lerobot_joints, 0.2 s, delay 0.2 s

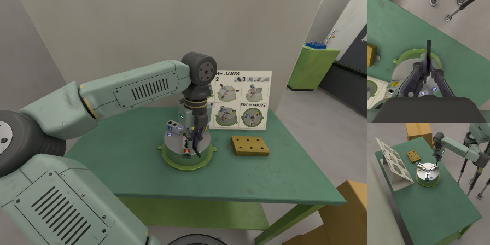R joints -79 113 67 120 55 100 -88, 561 65 175, -8 -1 -100, -62 78 5, 7. Torso joints 607. Base. Camera 240 20 528, 76 18 -63, 23 -97 0
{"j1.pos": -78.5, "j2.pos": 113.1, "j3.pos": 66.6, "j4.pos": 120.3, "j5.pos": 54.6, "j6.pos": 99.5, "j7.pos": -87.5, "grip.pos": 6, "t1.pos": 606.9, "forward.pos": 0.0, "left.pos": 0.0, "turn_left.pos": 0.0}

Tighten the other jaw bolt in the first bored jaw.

{"j1.pos": -81.3, "j2.pos": 111.5, "j3.pos": 63.9, "j4.pos": 124.5, "j5.pos": 57.2, "j6.pos": 97.6, "j7.pos": -85.4, "grip.pos": 0, "t1.pos": 607.0, "forward.pos": 0.0, "left.pos": 0.0, "turn_left.pos": 0.0}
